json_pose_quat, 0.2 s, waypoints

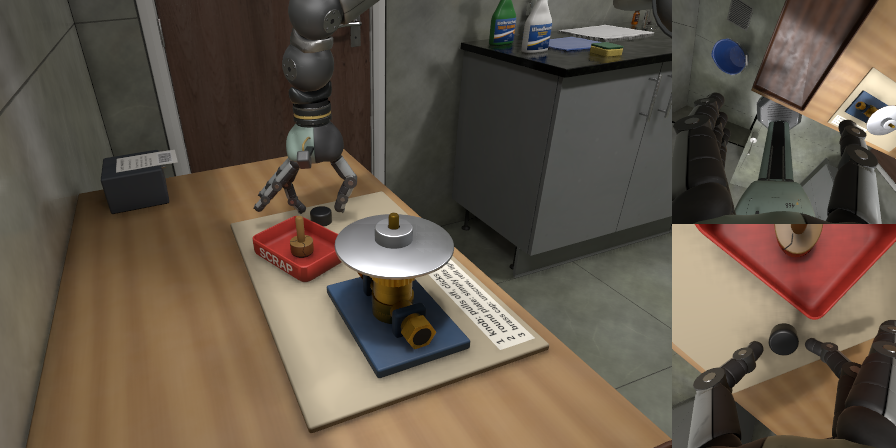R 316 -676 45, -1 1 -100, 68 -74 -1, 49, tips 0 -34 145, 23 101 131, 0 33 147, -23 103 129. L 557 -11 392, 0 0 -100, 0 -100 0, 126, tips 0 76 145, 23 -74 147, 0 -74 147, -23 -74 147. Camera 794 -105 428, -58 -65 -50, -72 69 -5
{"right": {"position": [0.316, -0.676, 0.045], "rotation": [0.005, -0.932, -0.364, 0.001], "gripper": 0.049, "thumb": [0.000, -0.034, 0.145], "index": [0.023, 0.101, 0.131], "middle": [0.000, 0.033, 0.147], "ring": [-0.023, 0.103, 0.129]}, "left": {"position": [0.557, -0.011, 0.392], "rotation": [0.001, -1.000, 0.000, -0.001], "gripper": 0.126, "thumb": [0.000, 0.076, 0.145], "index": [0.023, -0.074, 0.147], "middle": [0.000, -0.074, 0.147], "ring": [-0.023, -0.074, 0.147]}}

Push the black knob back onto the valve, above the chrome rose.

{"right": {"position": [0.316, -0.675, 0.035], "gripper": 0.040, "thumb": [0.000, -0.029, 0.145], "index": [0.023, 0.103, 0.129], "middle": [0.000, 0.028, 0.147]}, "left": {"rotation": [0.001, -1.000, 0.000, 0.000]}}
